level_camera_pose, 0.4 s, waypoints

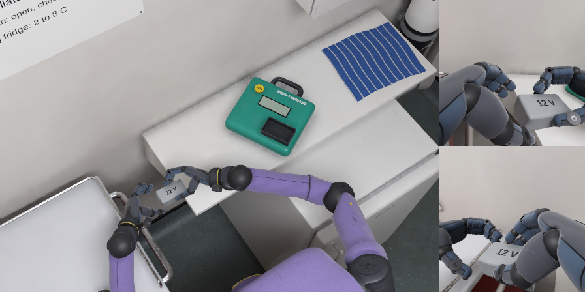R -81 1642 724, -72 53 -45, -60 -15 78, 38, tips 18 13 106, 26 67 107, 7 67 107. L -136 1649 692, 68 58 45, 55 1 -84, 65, tips 16 0 106, 26 -80 107, 7 -80 107. Camera 2676, 3 88 47, 100 -3 0
R480910431428553455440485578038t500500500i500500500m500500500 L466912423568558545555501416065t500500500i500500500m500500500

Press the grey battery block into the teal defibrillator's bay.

R494910441424553462448485584023t498520495i500486496m500491498 L452907414568558545555501416065i500499500m500499500
